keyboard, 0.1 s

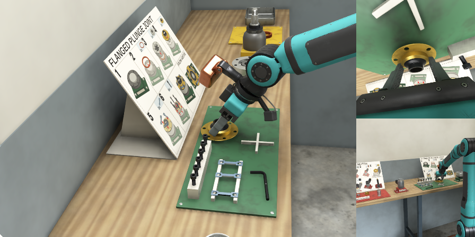R 64 592 941, -51 83 24, -44 0 -90, 61. Camera 1427, -4 51 86, 100 8 0

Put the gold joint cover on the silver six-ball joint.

> d6 r16 w14 e2 x10
